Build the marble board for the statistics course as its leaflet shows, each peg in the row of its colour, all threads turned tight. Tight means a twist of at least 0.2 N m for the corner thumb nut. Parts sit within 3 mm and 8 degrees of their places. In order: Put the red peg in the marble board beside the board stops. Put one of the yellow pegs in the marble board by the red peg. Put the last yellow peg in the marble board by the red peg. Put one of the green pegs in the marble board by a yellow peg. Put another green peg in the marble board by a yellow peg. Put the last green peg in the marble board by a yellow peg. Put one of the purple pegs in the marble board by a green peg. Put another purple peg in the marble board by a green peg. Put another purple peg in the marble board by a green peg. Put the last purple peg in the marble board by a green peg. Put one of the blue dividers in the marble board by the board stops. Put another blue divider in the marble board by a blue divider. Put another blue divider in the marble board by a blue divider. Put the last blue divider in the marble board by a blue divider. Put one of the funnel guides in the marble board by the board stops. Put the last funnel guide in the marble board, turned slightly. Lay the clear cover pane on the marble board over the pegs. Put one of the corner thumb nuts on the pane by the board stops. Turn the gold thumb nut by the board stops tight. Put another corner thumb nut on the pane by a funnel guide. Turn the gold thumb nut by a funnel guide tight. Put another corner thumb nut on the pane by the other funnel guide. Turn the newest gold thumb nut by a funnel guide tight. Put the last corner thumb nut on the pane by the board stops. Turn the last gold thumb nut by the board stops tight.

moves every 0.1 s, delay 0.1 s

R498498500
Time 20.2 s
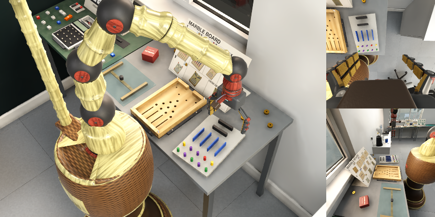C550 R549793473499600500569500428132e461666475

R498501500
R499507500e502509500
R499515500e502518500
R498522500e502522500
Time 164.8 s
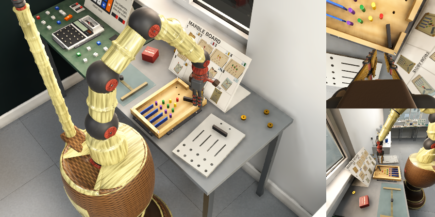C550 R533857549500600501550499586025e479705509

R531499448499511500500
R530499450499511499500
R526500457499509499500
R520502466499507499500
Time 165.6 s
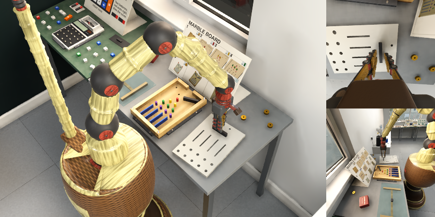C550 R551860519500600501568500573025e489708497

R498502500
R499499500500500500500
hold
hold
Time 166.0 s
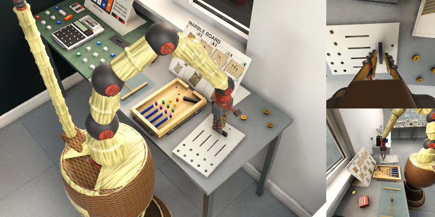C550 R551862519500600500568500573025e491709498

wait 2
R498499500
R498499501
R498498501
hold
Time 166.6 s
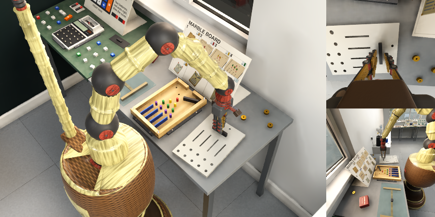C550 R551862520500600500568500573025e490709498

hold
hold
R499508499500500500475
R499515499
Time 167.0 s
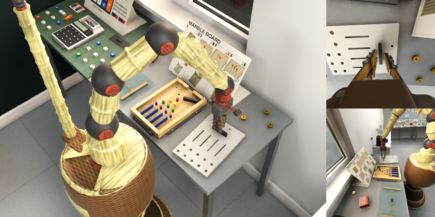C550 R551863520500600500568500573025e491710498

R499512500
R499503500
hold
hold
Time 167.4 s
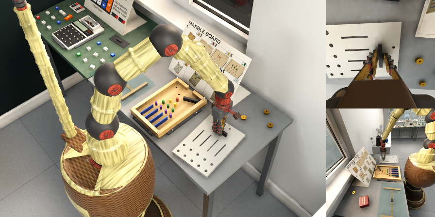C550 R550867520500600500568500573019e493712499

hold
hold
hold
R500498500
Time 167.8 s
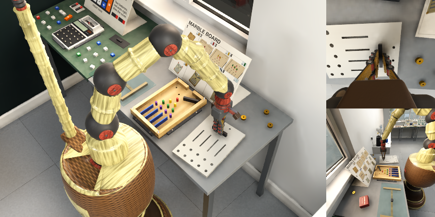C550 R550867520500600500568500573011e493712499

R500494500
R499489501
R497481503500501500500
R494475507500502500500
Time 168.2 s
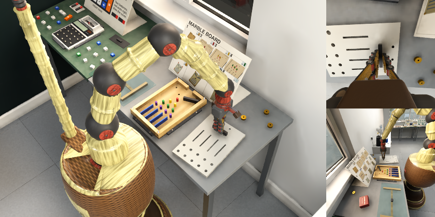C550 R551864520500600500568500573011e492711498

R486477518500504500500
R478485530500507500500
R471492541500511500500
R466497547500513501500
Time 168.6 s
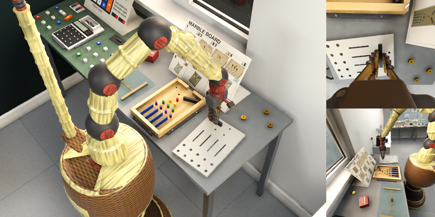C550 R544856530501600500574500567011e485706501

R464499550501513501500
R464499551501513501500
R464498550501513501500
R464498550501513500500
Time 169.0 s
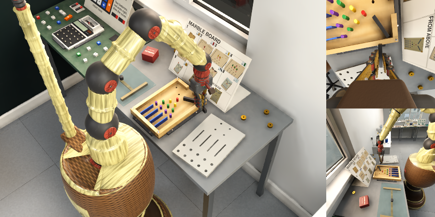C550 R527856554500600499587500549011e475705513

R464499550501513500500
R465499550502513501500
R466499548502513501500
R469499544501512501500
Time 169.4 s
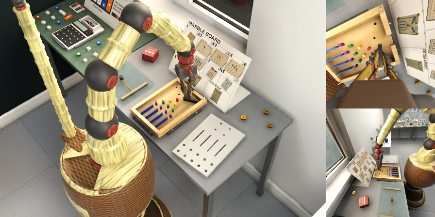C550 R513856574501600499594499533011e470706521

R476502533501509501500
R485505522502506501500
R493510510
R498514502
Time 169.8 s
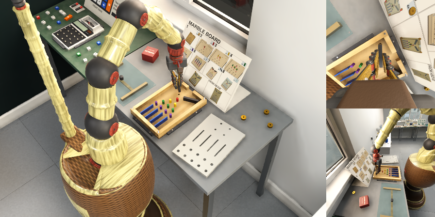C550 R504858587501600499598500521011e465709529

R500512499
R500508499
R500503499500500500500
R500501499
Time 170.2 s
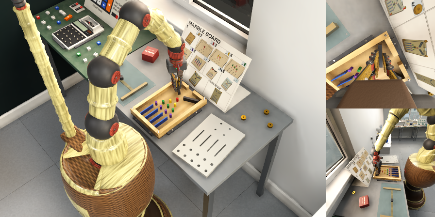C550 R504863587500600500598500521011e467712532

hold
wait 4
R500499497
hold
hold
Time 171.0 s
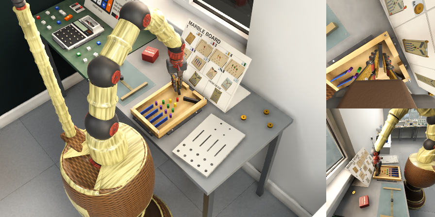C550 R504864587500600500598500521011e467712533

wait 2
R500499500
R500500500
R500502500
R500504499
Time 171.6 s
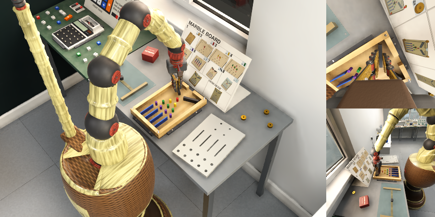C550 R504864587500600500598500521011e468713533

R499505498
R500505498
R500504498
hold
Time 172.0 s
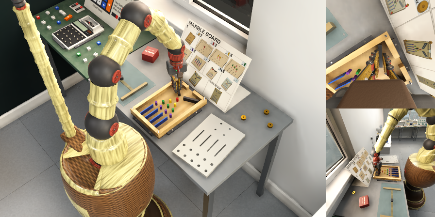C550 R504867588500600500598500521011e468714534

hold
R500501498500500500525
R500500498
hold
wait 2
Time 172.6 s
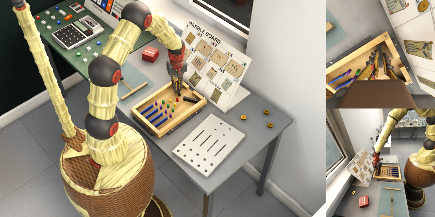C550 R504867588500600500598500521011e468714534

hold
R500497499
R500495499
R500492499
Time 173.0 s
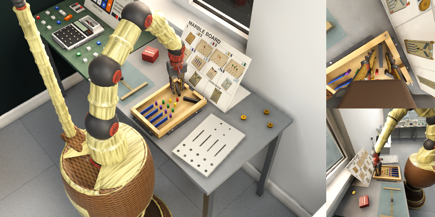C550 R504867587500600500598500521035e468714534

R499488499
R497481500500499500500
R492475501500498500500
R479476506500496500500
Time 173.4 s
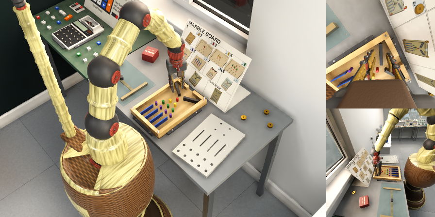C550 R503861588500600500598500522036e465710531

R464483511500494500500
R450491516500491500500
R441497519500489500500
R437499520500488501500
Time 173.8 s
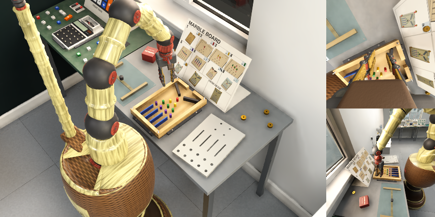C550 R489855592501600500595499531036e457706531

R437499520500488501500
R437498520500488501500
R437498520500488501500
R437499520500488502500
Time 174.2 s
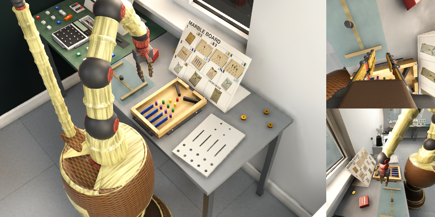C550 R458855603501600500587499549036e440707536

R439499519501488502500
R449500516501490501500
R462501511500493501500
R478505507500496502500
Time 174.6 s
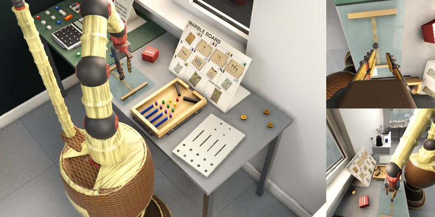C550 R436856610501600500579499561036e432708540

R491509503
R499509500501499501500
R500505499
hold
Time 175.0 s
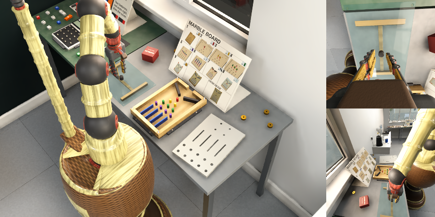C550 R430859612500600500576500565036e429711543

hold
R500498499
hold
R501499499
R502501499
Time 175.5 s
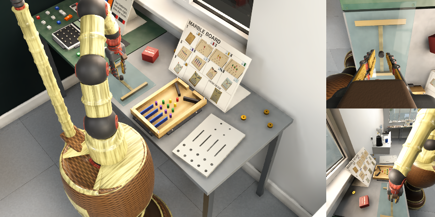C550 R430860612500600500576500565036e429711543

R503504499500501500500
R503510498
R501514498
R500509498
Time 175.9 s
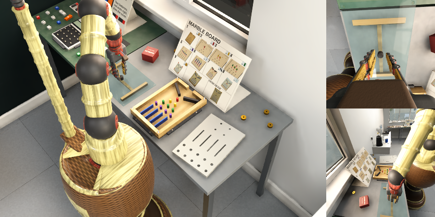C550 R431863612500600500577500564036e430713545

hold
R500498498
hold
R500499499500500500464
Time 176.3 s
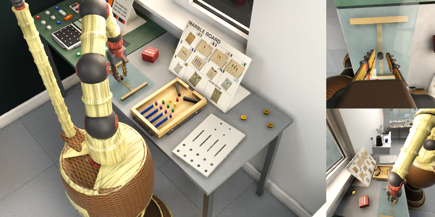C550 R431866612500600500577500564036e430714546

hold
R500498499
hold
hold
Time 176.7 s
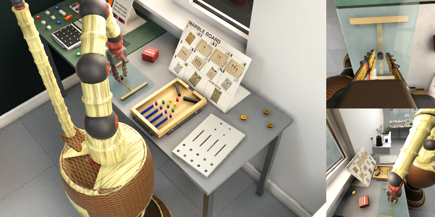C550 R431866612500600500577500564032e430714546

hold
hold
hold
hold
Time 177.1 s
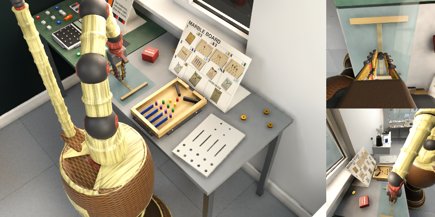C550 R431866612500600500577500564020e430714546

hold
R500497499
R500493499
R500486499
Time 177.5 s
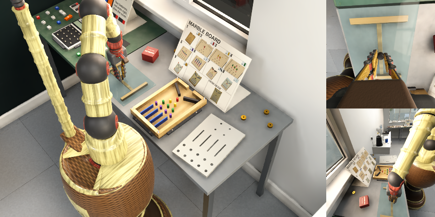C550 R431866612500600500577500564020e430714546

R500475499
R501468498
R506471494500504500500
R514479488500510500500
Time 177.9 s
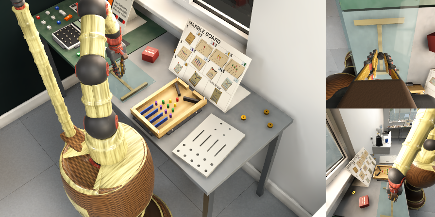C550 R431857612500600500577500564020e430709541

R527489476500520500500
R538495467500528500500
R546498459500533500500
R550497457499536500500
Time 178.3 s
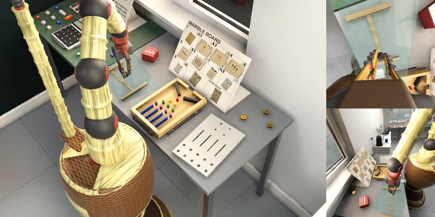C550 R444852601499600501594500534020e437703530

R552497455499538500500
R552498456499538499500
R551498455499537499500
R551498456499537499500
